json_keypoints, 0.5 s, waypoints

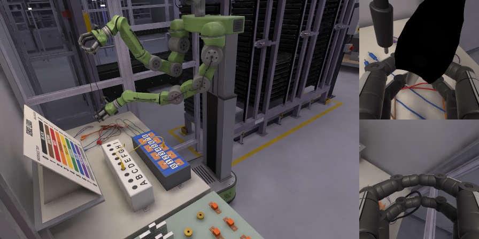R 701 -141 1391, 91 0 -41, 28 -72 63, 0, tips 18 -5 131, 18 5 132, -18 9 131, -18 -5 132. L 721 -162 959, 83 -28 -48, -32 -95 0, 9, tips 18 13 146, 18 -13 147, -18 -13 146, -18 12 147. Base. Camera 756 1171 1586, -37 -79 -49, -89 45 -6
{"right": {"points": [591.9, -140.6, 1440.5, 698.4, -133.5, 1384.8, 704.1, -147.9, 1397.4], "thumb": [18.4, -5.4, 131.3], "index": [18.4, 5.3, 131.8], "middle": [-18.4, 9.1, 131.2], "ring": [-18.4, -4.6, 131.9]}, "left": {"points": [621.4, -127.9, 1016.4, 716.4, -175.7, 959.0, 725.8, -147.8, 958.9], "thumb": [18.5, 12.9, 146.5], "index": [18.4, -12.6, 146.6], "middle": [-18.4, -12.6, 146.5], "ring": [-18.4, 12.4, 146.5]}, "base": [0.0, 0.0, 0.000]}

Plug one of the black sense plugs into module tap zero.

{"right": {"points": [591.2, -140.7, 1451.5, 697.9, -133.5, 1396.0, 703.5, -148.0, 1408.7], "thumb": [18.4, 1.5, 126.5], "index": [18.4, -5.7, 124.8], "middle": [-18.4, -0.3, 126.4], "ring": [-18.4, 5.1, 125.8]}, "left": {"points": [621.4, -127.9, 1016.5, 716.4, -175.7, 959.1, 725.8, -147.9, 959.0], "thumb": [18.5, 12.6, 146.2], "index": [18.4, -12.5, 146.4], "middle": [-18.4, -13.0, 146.6], "ring": [-18.4, 12.7, 146.6]}}
